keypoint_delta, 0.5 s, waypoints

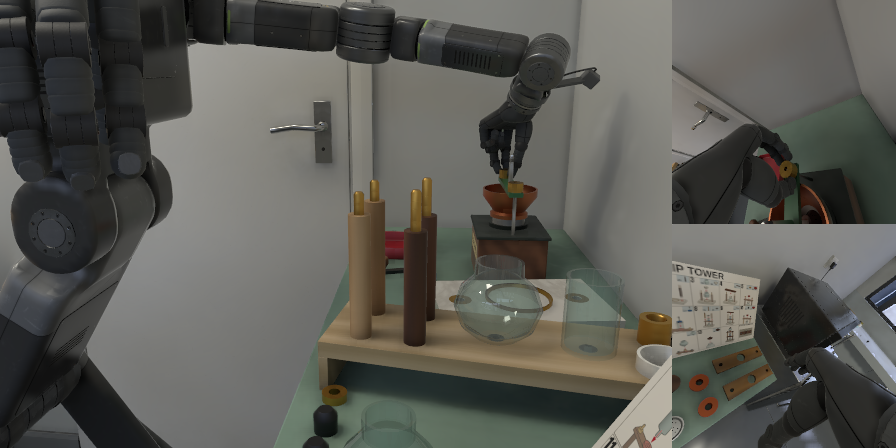R -110 28 278, 0 100 0, 36 0 -93, 96, tips 15 -12 123, 21 106 124, 4 106 125, -13 107 122, -28 104 102. L 316 191 1063, -4 100 4, 23 5 -97, 22, tips 13 -28 124, 24 -65 125, 6 -66 125, -10 -43 56, -22 -42 51. Base. Camera 377, -1 26 96, 100 3 0

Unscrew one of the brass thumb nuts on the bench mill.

R500500500 L499500499497501491504500511t501505500i500496500m500495500r500503507l500502506 B500500500
